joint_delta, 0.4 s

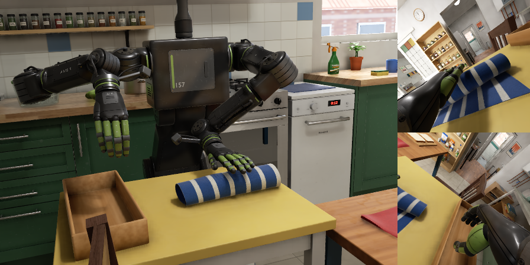R joints 66 70 -57 120 61 -77 48, 472 -302 153, -1 0 -100, 100 0 -1, 52, tips 15 14 124, 21 80 125, 4 80 125, -13 81 122, -28 83 110. L joints 87 -2 -130 106 -164 95 -40, 470 -41 5, 52 -6 -85, -85 -11 -51, 30, tips 56 -104 75, 27 -144 97, 4 -153 102, -18 -145 97, -41 -123 83. Torso joints 370. Base. Camera 1360 -377 395, -93 29 -24, 31 95 -5

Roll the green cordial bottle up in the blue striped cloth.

R500501500501500501500501t500500500i500500500m500500500r500500500l500500500 L520522501358504334453501t500500500i500500500m500500500r500500500l502501502 B500500500
